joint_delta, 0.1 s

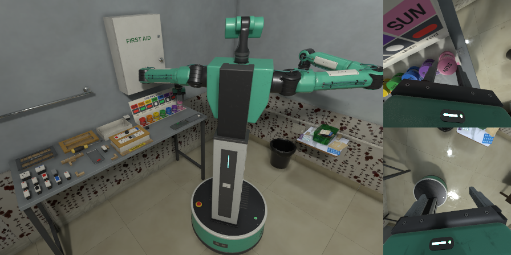R joints 105 80 -94 131 -81 97 -127, 404 -362 1076, 0 0 -100, -1 -100 0, 110. L joints 57 79 -77 97 -99 71 -137, 494 543 831, 0 -1 -100, 42 -91 1, 47. Torso joints 655. Base. Camera -1077 -101 1605, 80 28 -53, 31 -95 -3

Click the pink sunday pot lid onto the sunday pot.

L498499499499498497501491 B500500500
